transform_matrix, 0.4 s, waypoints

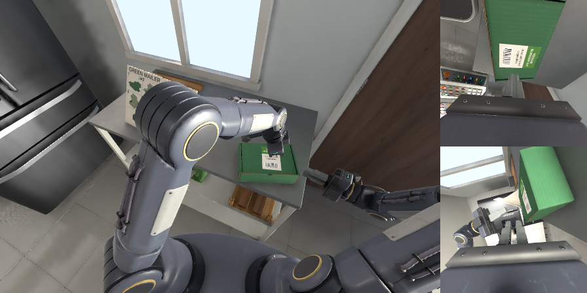R 410 -257 140, 46 88 -9, -17 -1 -99, 10. L 472 -147 164, 20 -32 -93, 98 9 18, 0. Base. Head 8 52. Camera 47 8 704, 61 9 -79, 14 -99 0
right matrix: 0.872 -0.172 0.457 0.410 -0.466 -0.012 0.885 -0.257 -0.147 -0.985 -0.091 0.140; gripper: 0.010
left matrix: -0.027 0.980 0.196 0.472 0.942 0.090 -0.324 -0.147 -0.336 0.176 -0.925 0.164; gripper: 0.000
base: 0.000 0.000 0.000
head: 0.141 0.906

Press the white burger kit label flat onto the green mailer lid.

right matrix: 0.875 -0.170 0.454 0.406 -0.463 -0.014 0.886 -0.264 -0.144 -0.985 -0.091 0.147; gripper: 0.050
left matrix: -0.020 0.980 0.196 0.458 0.943 0.084 -0.321 -0.132 -0.331 0.178 -0.927 0.177; gripper: 0.040
head: 0.140 0.905
